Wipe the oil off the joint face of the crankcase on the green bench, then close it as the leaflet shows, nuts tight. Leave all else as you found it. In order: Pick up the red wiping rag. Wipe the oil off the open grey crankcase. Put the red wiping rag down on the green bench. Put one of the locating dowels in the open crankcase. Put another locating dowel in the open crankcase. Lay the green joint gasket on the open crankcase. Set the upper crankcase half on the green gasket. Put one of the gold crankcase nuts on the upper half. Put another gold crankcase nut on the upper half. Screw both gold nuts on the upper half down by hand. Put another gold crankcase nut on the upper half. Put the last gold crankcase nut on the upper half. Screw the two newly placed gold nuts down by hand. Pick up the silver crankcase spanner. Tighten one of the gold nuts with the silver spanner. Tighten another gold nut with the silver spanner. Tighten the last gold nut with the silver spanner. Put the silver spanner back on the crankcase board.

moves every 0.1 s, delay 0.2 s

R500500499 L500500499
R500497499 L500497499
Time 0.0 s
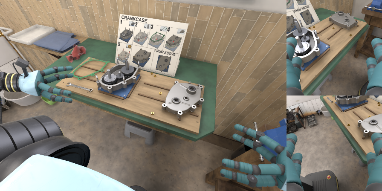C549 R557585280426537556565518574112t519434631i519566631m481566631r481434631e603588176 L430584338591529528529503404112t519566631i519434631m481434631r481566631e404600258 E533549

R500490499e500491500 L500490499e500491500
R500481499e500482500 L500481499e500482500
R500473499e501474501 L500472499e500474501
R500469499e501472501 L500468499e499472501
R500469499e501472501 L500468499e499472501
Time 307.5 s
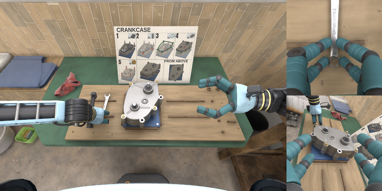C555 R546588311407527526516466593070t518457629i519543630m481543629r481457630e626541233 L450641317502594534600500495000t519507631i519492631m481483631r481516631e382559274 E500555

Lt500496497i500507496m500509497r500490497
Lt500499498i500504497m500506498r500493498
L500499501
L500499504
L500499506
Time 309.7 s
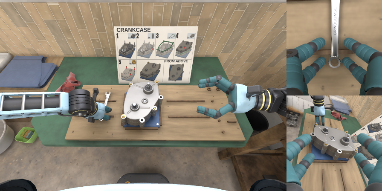C555 R546588311407527526516466593070t518457629i519543630m481543629r481457630e626541233 L450641321501597523600500494028t519522631i519478631m481478631r481522631e385558278 E500555

L500502502484500501500
L500501501487500500500
L500500500492500500500
hold
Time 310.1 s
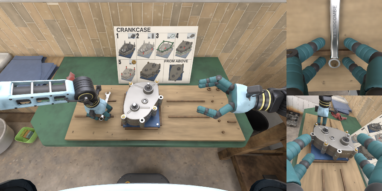C555 R546588310407527526516466593070t518457629i519543630m481543629r481457630e626541232 L450642322500600504600500494028t519522631i519478631m481478631r481522631e389558283 E500555

hold
hold
Lt500494500i500505500m500505500r500495500
hold
Li500505500m500505500r500495500
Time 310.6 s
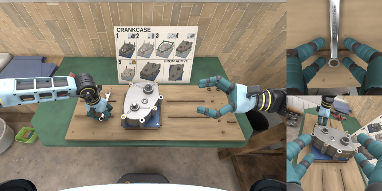C555 R546588310407527526516466593070t518457629i519543630m481543629r481457630e626541232 L450642322500600500600500494026t519521631i519479631m481478631r481521631e390558284 E500555

Lt500494500i500505500m500505500r500495500
Lt500494500i500505500m500505500r500495500
Lt500494500i500505500m500505500r500495500
Li500505500m500500499r500500499
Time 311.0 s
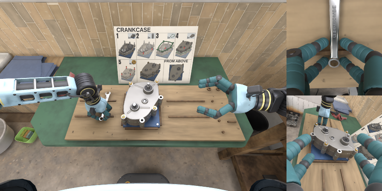C555 R546588310407527526516466593070t518457629i519543630m481543629r481457630e626541232 L450642322500600500600500494012t519514631i519485631m481484631r481516631e390558284 E500555

Lt500497498i500504498m500505498r500495498
Lt500491496i500513494m500514494r500486494
Lt500486493i500520490m500522490r500478490
Lt500485493i500522489m500524489r500476489
Lr500477489
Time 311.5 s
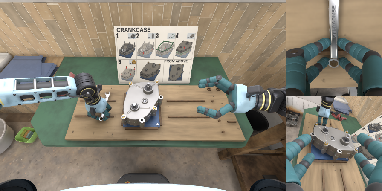C555 R546588310407527526516466593070t518457629i519543630m481543629r481457630e626541232 L450642322500600500600500494008t519511631i519487631m481485631r481514631e390558284 E500555

Li500522489
hold
hold
Lt500479489i500531481m500533481r500468482
Lt500475485i500537474m500539474r500462475
Li500538473r500462474
Lt500475485m500539473r500462474
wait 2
L500498499
L500496499
L499492499
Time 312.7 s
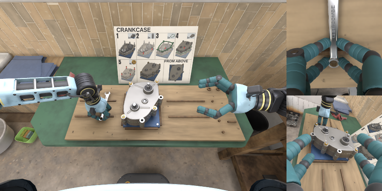C555 R546588310407527526516466593070t518457629i519543630m481543629r481457630e626541232 L450642322500600500600500494006t519510630i519488631m481485631r481513631e390558284 E500555

L499489499
L499487499e498492499
L500486499
L500490499
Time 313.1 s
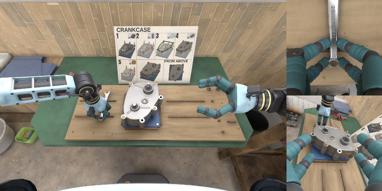C555 R546588310407527526516466593070t518457629i519543630m481543629r481457630e626541232 L450639322500600500600500494006t519510630i519488631m481485631r481513631e389556283 E500555

L500494499
hold
hold
hold
